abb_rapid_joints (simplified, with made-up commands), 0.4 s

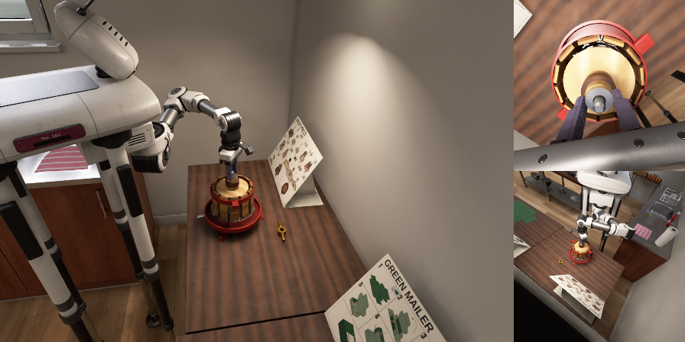R joints -50 100 72 141 70 93 -35, 507 -112 1031, 0 0 -100, -85 -53 0, 37. Torso joints 668. Base. Camera -40 -949 1730, 52 64 -57, 79 -62 2
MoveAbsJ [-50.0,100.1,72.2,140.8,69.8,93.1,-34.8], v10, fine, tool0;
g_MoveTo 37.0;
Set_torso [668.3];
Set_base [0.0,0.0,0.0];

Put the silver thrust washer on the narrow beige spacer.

MoveAbsJ [-50.1,100.0,72.2,140.9,69.9,93.1,-34.7], v10, fine, tool0;
g_MoveTo 52.0;
Set_base [-0.1,0.0,0.0];
